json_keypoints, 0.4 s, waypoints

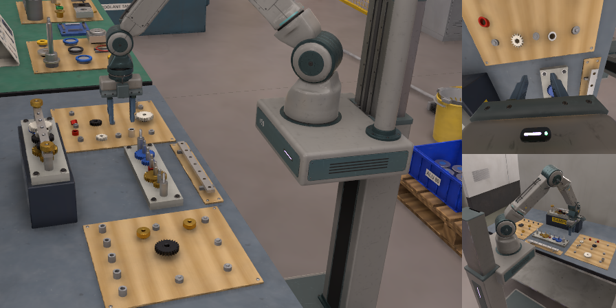R 535 -209 98, 0 0 -100, -100 0 0, 46. Base. Camera 768 1485 870, -28 -84 -46, -96 29 5
{"arm": {"points": [535.1, -209.4, 217.7, 567.8, -209.1, 97.6, 501.8, -209.4, 97.8]}, "base": [0.0, 0.0, 0.000]}

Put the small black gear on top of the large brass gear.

{"arm": {"points": [579.5, -358.0, 217.2, 612.6, -359.6, 97.2, 546.6, -357.5, 97.1]}, "base": [0.1, 0.0, 0.000]}
